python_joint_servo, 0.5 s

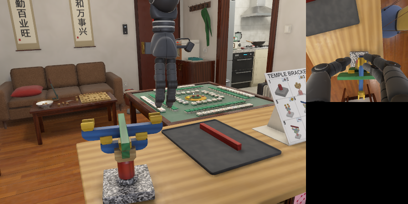R joints 117 3 -108 101 -65 24 20, 656 204 263, -2 5 -100, -98 19 3, 33, tips 0 -28 176, 15 27 178, -15 28 178. Torso joints 693. Base. Camera 61 411 430, 92 -28 -27, -30 -95 -4
arm.servo_j([2.045, 0.047, -1.891, 1.755, -1.133, 0.415, 0.355])
arm.gripper.move(0.033)
arm.move_thumb(0.000, -0.028, 0.176)
arm.move_index(0.015, 0.027, 0.178)
arm.move_middle(-0.015, 0.028, 0.178)
torso.move(0.693)
base.move(0.000, 0.000, 0.000)

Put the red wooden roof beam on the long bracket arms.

arm.servo_j([2.005, 0.289, -1.880, 1.969, -1.007, 0.089, 0.569])
arm.gripper.move(0.030)
arm.move_thumb(0.000, -0.027, 0.176)
arm.move_index(0.015, 0.026, 0.178)
arm.move_middle(-0.015, 0.026, 0.178)
base.move(0.000, 0.000, 0.001)
